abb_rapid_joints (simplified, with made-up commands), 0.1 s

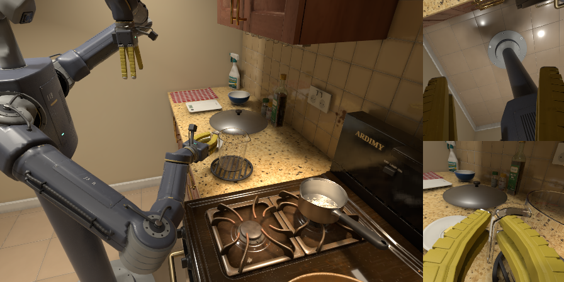R joints 58 41 -85 117 -17 -39 -78, 629 -16 121, 73 68 -7, 68 -74 -2, 7. L joints 115 29 -72 124 -98 126 -133, 354 91 385, 0 0 -100, -19 -98 0, 110. Camera 392 -870 623, 23 83 -50, 96 -27 -2
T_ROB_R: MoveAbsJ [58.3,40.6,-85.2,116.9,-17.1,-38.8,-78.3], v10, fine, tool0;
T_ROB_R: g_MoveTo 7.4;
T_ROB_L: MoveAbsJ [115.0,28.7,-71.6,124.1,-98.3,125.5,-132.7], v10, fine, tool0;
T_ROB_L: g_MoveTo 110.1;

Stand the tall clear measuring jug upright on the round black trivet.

T_ROB_R: MoveAbsJ [57.7,40.6,-85.4,116.6,-17.8,-38.7,-78.3], v60, fine, tool0;
T_ROB_R: g_MoveTo 1.3;
